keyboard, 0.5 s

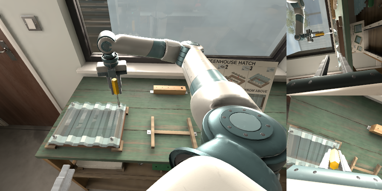R -140 470 516, 0 100 0, 99 0 14, 28. L -295 577 170, 4 -1 100, 0 100 1, 40. Base. Head -45 44. Camera 645, 0 70 72, 100 0 0

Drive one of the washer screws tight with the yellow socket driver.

R> f9 q13 x28
